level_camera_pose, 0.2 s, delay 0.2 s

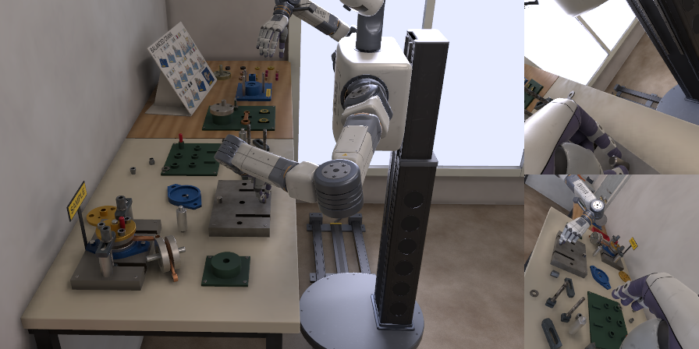R 40 561 1876, -11 95 -28, -36 -30 -88, 96, tips 15 -12 123, 21 106 124, 4 106 125, -13 107 122, -28 104 102. L -2 792 1318, 4 99 10, -53 11 -84, 1, tips 15 -34 124, 16 -55 126, 7 -45 63, -10 -43 56, -22 -42 50. Camera 842, -1 48 88, 100 1 0
R510640719489595472464470412096t500500500i500500500m500500500r500500500l500500500 L499698580504599510447511416001t500500500i500500500m500500500r500500500l500500500

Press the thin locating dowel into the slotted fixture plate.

L499698580504599510447511416004t500503500i499497500l500500501
